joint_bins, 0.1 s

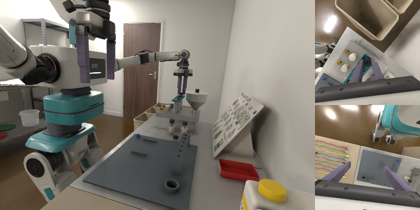R joints 144 55 -105 112 129 -107 58, 330 -252 348, 0 0 -100, 0 100 0, 128. L joints 115 52 -112 64 -76 95 140, 536 444 213, 0 0 -100, 77 64 0, 29. Torso joints 353. Base. Camera 617 -711 394, -20 95 -24, 97 22 6

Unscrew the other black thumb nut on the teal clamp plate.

128 128 128 128 128 128 128 255 128 129 128 129 128 128 136 1 128 128 128 128
